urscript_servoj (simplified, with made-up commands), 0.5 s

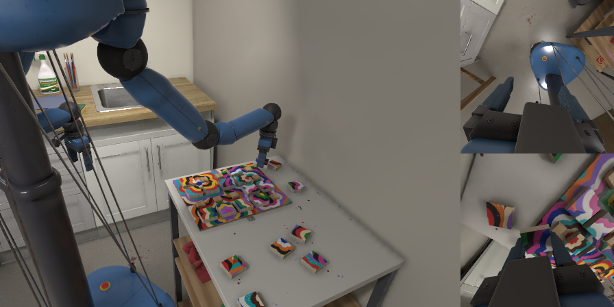R joints 16 35 63 4 -101 54, 608 -352 916, -2 8 -100, -94 -35 0, 53. L joints 7 -49 143 0 -94 -7, 147 224 906, 0 0 -100, 0 -100 0, 94. Torso joints 746. Base. Camera -391 -838 1571, 73 47 -49, 56 -83 5
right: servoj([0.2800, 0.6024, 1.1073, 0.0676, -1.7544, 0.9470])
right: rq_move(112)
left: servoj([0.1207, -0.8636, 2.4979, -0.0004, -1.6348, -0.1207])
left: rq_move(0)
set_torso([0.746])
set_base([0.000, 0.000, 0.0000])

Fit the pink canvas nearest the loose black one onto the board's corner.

right: servoj([0.1831, 0.5436, 1.1582, 0.0309, -1.7807, 0.3654])
right: rq_move(138)
left: servoj([0.1159, -0.8644, 2.4983, -0.0005, -1.6340, -0.1159])
set_base([0.000, 0.000, -0.0003])
